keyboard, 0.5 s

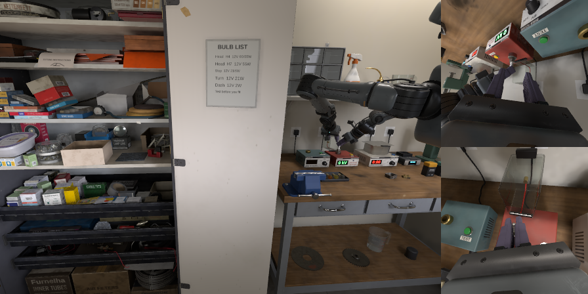R 815 413 1422, -29 71 64, 91 0 41, 10. L 716 354 1334, 51 70 50, -70 0 71, 40. Base. Camera 434, 0 30 95, 100 -1 0

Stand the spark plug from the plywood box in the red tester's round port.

R> a1 s1 z26
